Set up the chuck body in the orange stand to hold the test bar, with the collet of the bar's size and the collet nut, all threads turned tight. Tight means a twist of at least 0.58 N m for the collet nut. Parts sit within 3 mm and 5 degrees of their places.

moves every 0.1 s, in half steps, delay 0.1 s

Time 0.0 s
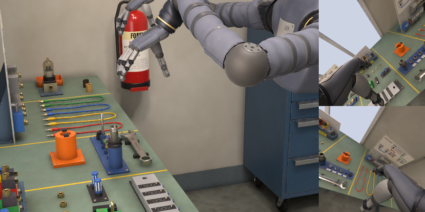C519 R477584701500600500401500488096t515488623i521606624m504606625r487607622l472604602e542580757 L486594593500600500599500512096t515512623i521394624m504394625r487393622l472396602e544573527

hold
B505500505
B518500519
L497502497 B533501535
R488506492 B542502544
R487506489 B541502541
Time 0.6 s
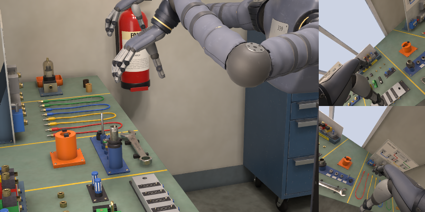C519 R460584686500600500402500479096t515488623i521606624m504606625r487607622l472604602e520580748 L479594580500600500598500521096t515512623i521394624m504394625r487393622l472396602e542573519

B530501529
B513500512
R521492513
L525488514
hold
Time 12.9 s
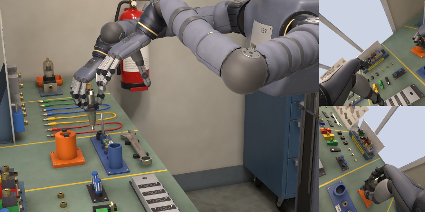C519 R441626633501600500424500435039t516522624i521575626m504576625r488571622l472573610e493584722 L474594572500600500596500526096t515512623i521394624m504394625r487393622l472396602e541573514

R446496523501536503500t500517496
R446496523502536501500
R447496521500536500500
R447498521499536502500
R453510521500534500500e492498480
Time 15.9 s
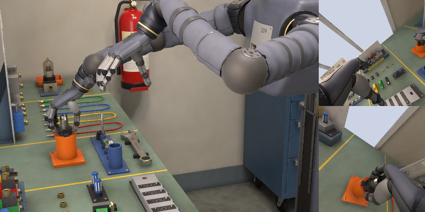C519 R420650641500600500401500489051t515516624i521581625m504583625r488578622l472580610e491593711 L474594572500600500596500526096t515512623i521394624m504394625r487393622l472396602e541573514

Rl500506500
Rt500498500
R502490501
R502476501
R500452500
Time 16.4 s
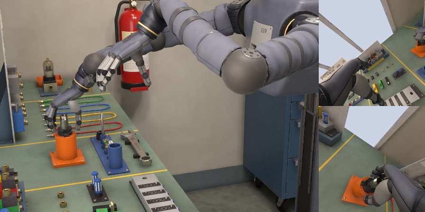C519 R420648641500600500401500489059t515510624i521583625m504584625r488583622l472586610e491592711 L474594572500600500596500526096t515512623i521394624m504394625r487393622l472396602e541573514

R502434501t500501500
R509424505502494501500t500506500i500497500m500499500e498464518
R521428513500484500500t500503500m500497500r500497500l500498500e504464533
R534452524500474500500t500507500i500496500l500497500e515474551
R544482533500468500500t500502500m500497500l500499499
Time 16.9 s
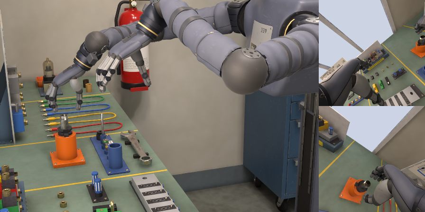C519 R424630644499600500402500478051t515514625i521580625m504581625r488581622l472583610e492584718 L474594571500600500596500526096t515512623i521394624m504394625r487393622l472396602e541573514

R548500534500464500500t500504500i500497500m500499500r500498500l500497499
R548504534501462498500t501511498i500493499m500496499r500496500l500496500
R550508535501462498500t500501500i500499500m500499500
R550508535498462499500t500508499i500495500m500496500r500496500l500496500
R550508535498462499500t499497501i500500501
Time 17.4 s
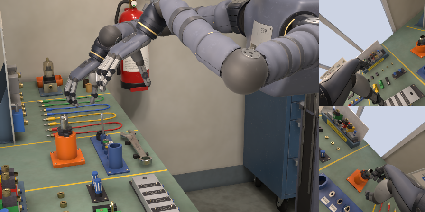C519 R438632653499600500416500446040t515522624i521575625m504578625r488577622l472578609e501584735 L474594571500600500596500526096t515512623i521394624m504394625r487393622l472396602e541573514

R550512535501464498500t500503500i500498500m500499500r500496500l500497500
R546530532501466498500t501511498i500493499m500497500
R539552528500468500500t500501500i500498500m500499500
R526574517500480500500t499495500i500501500m500497500
R510590508501492498500t499492501e508520502
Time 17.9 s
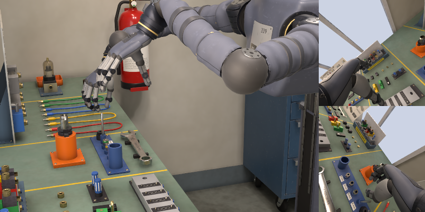C519 R449642661499600500435500424033t515525624i521571625m504574625r488573622l472575609e510585744 L475594572500600500596500526096t515512623i521394624m504394625r487393622l472396602e541573514

R501590503
R500576500500500500500
R503554499
R502532501
R500514500
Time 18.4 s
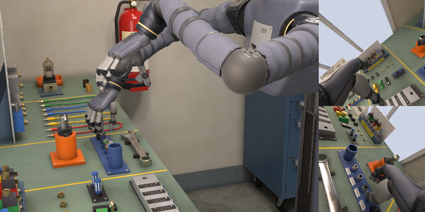C519 R449660661500600500436500423037t515521624i521573625m504573625r488573622l472575609e510591742 L474594572500600500596500526096t515512623i521394624m504394625r487393622l472396602e541573514

hold
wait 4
R500498500
R498498499
hold
hold
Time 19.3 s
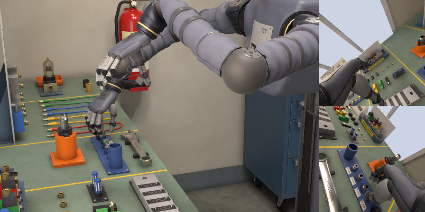C519 R449661661500600500436500423037t515521624i521573625m504573625r488573622l472575609e510591742 L474594572500600500596500526096t515512623i521394624m504394625r487393622l472396602e541573514

hold
R502506501t500503500i500499500r500499500l501498500
R502514501t501507499i500497500m500499500r500497500l501496500
R500524500t500501500i500500501m500501500
R500528500t500504500i500498500m500499500r500495500l500495500
R500524500t500501501i500497500m500497501r500497500l500497500
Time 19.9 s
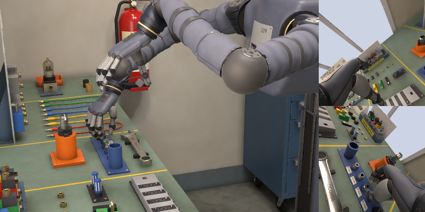C519 R449664661500600500436500423032t515525624i521572626m504573625r488570622l473572609e510593741 L474594572500600500596500526096t515512623i521394624m504394625r487393622l472396602e541573514

R500518500t500510500i500488499m500489500r500490500l500490500
Rt500510500i500488500m500488500r500495500l500495500
Rt500504500i500495500m500492500r500495500l500495500
R500500500t500501500i500496500m500495500r500496500l500497500
Rt500504498i500498499m500500499r500494500l500494500
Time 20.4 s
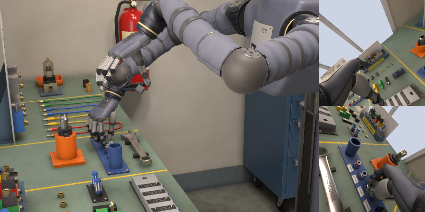C519 R449668661500600500436500423015t515532625i521561626m504562626r488561622l473563609e509594741 L474594572500600500596500526096t515512623i521394624m504394625r487393622l472396602e541573514

Rt500509498i500496499m500500499
Rt500507498i500498499
R500498500i500497499m500497499
R500490500
R500478500
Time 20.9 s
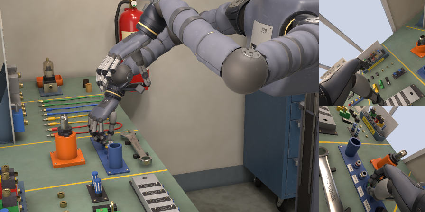C519 R449667661500600500436500423012t515534624i521560625m504563625r488556622l472558609e510594741 L474594572500600500596500526096t515512623i521394624m504394625r487393622l472396602e541573514

R500458500
R500438500
R500418500t500506499i499496499
R501404498e501458515
R501400498r500499500
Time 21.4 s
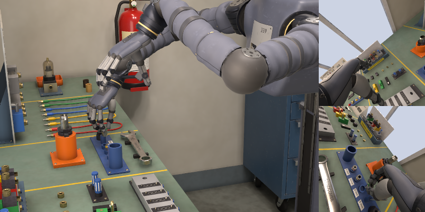C519 R449651661500600500436500423012t515533624i521559625m504562625r488556622l472558609e510587744 L474594572500600500596500526096t515512623i521394624m504394625r487393622l472396602e541573514

R495400496t501507498
R480406485
R459418472
R438444457t500507498
R422468447
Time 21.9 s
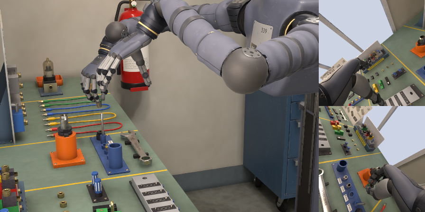C519 R443627657500600500436500423012t515534624i521560625m504562625r488555622l472558609e503581738 L475594572500600500596500526096t515512623i521394624m504394625r487393622l472396602e541573514

R417484444m501496499
R419492444e450494421
R431500452
R447508464
R471516480499500502500
